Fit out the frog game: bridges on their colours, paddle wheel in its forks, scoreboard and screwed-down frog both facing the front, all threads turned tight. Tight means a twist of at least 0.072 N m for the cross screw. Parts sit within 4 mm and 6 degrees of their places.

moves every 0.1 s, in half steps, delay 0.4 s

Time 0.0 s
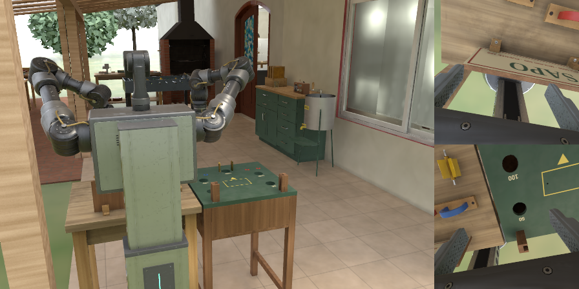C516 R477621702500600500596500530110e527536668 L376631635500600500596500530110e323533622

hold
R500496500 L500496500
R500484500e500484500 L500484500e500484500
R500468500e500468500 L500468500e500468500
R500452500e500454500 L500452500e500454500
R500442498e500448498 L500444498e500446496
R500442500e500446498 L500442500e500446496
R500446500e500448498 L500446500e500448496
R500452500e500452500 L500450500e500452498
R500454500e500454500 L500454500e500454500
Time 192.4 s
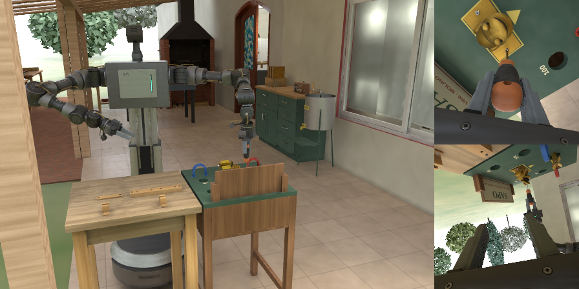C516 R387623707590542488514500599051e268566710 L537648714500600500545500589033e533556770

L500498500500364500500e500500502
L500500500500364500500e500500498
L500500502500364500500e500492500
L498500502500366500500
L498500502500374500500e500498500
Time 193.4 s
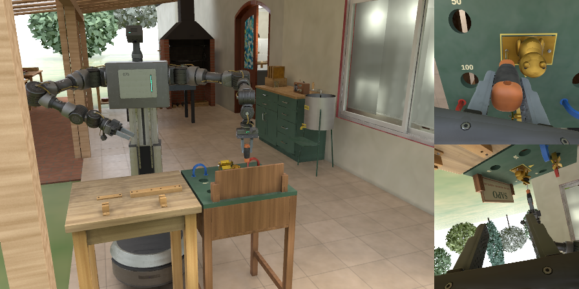C516 R387623707590542488514500599051e268566710 L537648714500600500401500483033e533558771

L502512498500594500500
L502512498500618502500
L502512496500622500500
L502512498500622502500
L502512498498622500500e500488498
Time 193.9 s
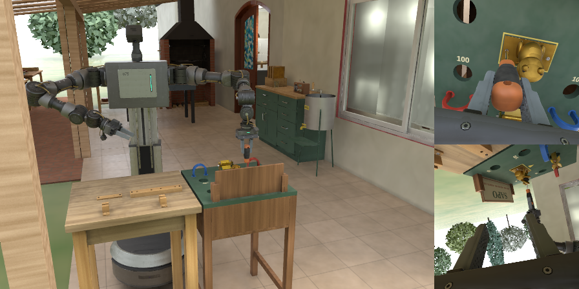C516 R387623707590542488514500599051e268566710 L537649715500600500402500480033e533558770

L500512498498622500500e502492500
L500512498498624500500
L500512496500622500500
L502512496500624502500
L500512498500624502500
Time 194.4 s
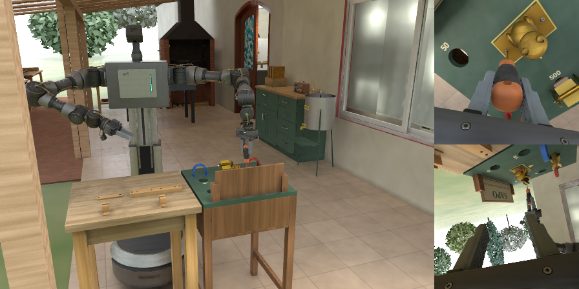C516 R387623707590542488514500599051e268566710 L537649714500600501427500568033e533555769

L500512498498622502500e500486498
L500512500498622502500
L500512500498622502500e500498502
L500512500498624502500e503504506
L500512500498618502500e501506506
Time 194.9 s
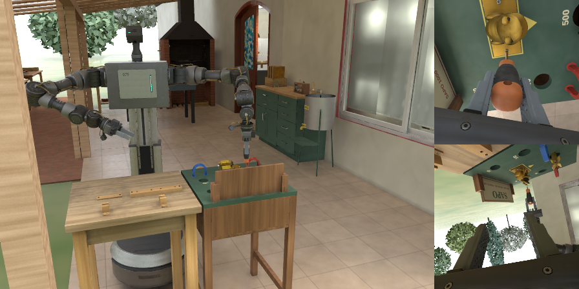C516 R387623707590542488514500599051e268566710 L537649714500600501518499598033e532553768

L500512500498578502500e500504504
L500512498498538502500e502506504
hold
hold
hold
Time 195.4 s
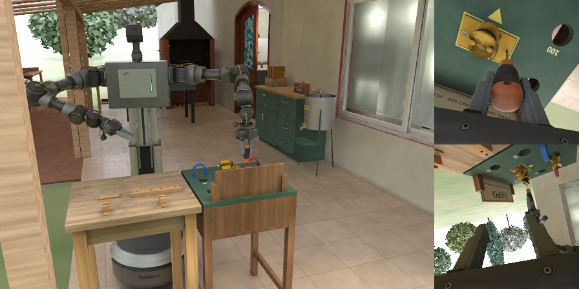C516 R387623707590542488514500599051e268566710 L537649714501600501592499540033e532551768

L500512500498536502500
L500512500498570502500e503508506
L500512500500592502500e502506502
L500512500500588502500
L500512500500562502500
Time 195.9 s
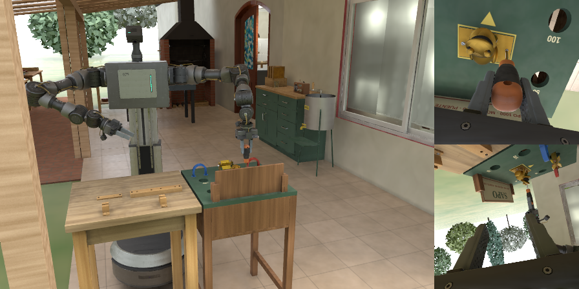C516 R387623707590542488514500599051e268566710 L537649714501600501597499525033e532551768

hold
hold
hold
L500478500
L500446498
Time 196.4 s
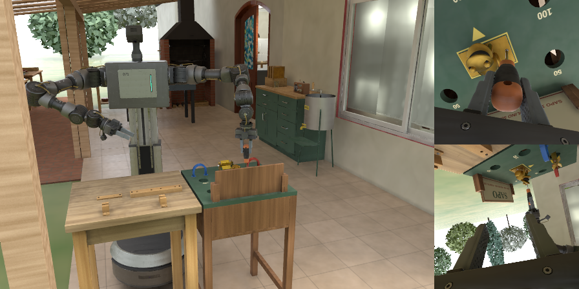C516 R387623707590542488514500599051e268566710 L537649714501600500595499468033e532550768

L496408496
L486398499500498500500
L474402496500488500500
L469416493500470500500
L471440488500434502500e491462493
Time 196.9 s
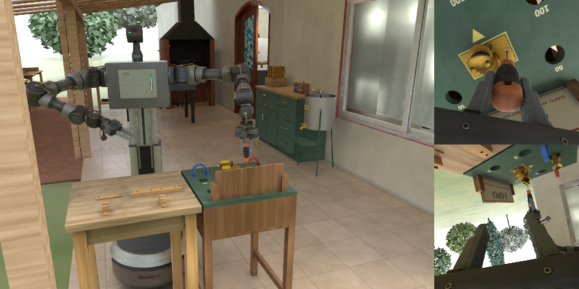C516 R387623707590542488514500599051e268566710 L537645714500600500594500465033e533549769

L473460488500402502500e491470491
L469474489500382500500e491478489
L463480491500378500500e491484487
L459486490500376500500e490490483
L457494488500376500500e488486481
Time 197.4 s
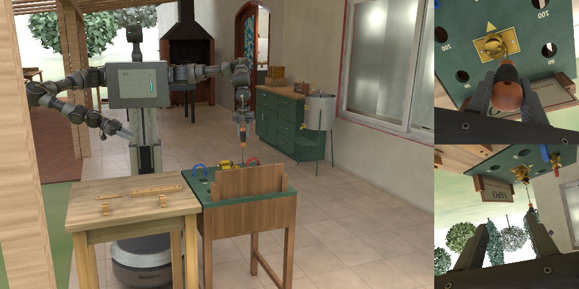C516 R387623707590542488514500599051e268566710 L532624713500600500599500484033e533540772

L459502488500374500500e488492479
L463510489500376502500e490500481
L469516491500376502500
L473520492500376500500
L477524494500374500500e495508486
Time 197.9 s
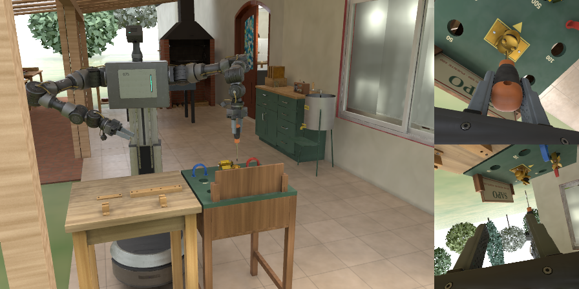C516 R387623707590542488514500599051e268566710 L523620710500600500567500574033e530536768

L479528494500374500500e495504488
L484532495500374500500
L486536497500376500500
L490540497500376500500
L492542499500376500500e501530494
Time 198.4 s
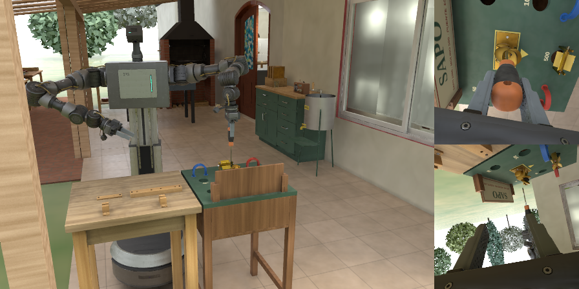C516 R387623707590542488514500599051e268566710 L516624708500600500472500596033e529537764

L494544499500374502500e499530492
L494544499498378500500e499530494
L496542498500388500500e499530494
L496538500500402500500e502528498
L498528500500428500500e502520498
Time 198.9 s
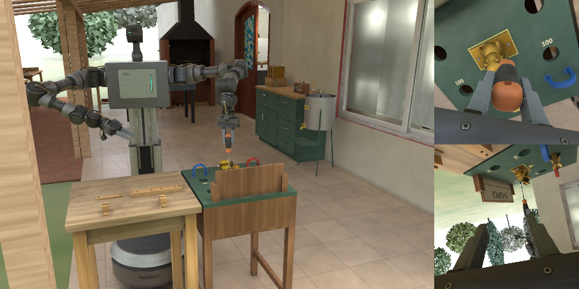C516 R387623707590542488514500599051e268566710 L513632707500600500403500526033e528543761

L500520500500450500500
L500510500500474500500
hold
hold
hold
